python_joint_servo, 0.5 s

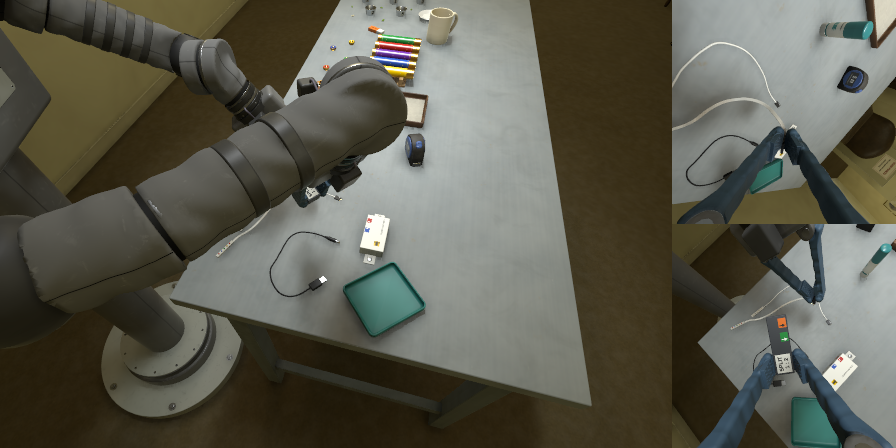R joints 89 24 -86 61 -104 113 -123, 605 -97 199, -26 34 -90, 82 57 -2, 24. L joints 50 21 -56 110 67 -120 24, 595 51 131, 58 -6 -81, 80 23 55, 2. Camera 627 -498 648, 3 59 -81, 100 -6 -1
right.servo_j([1.549, 0.413, -1.502, 1.068, -1.812, 1.967, -2.144])
right.gripper.move(0.024)
left.servo_j([0.878, 0.362, -0.976, 1.916, 1.163, -2.087, 0.419])
left.gripper.move(0.002)

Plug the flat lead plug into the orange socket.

right.gripper.move(0.000)
left.servo_j([0.847, 0.586, -1.026, 2.081, 0.773, -1.360, -0.259])
left.gripper.move(0.000)
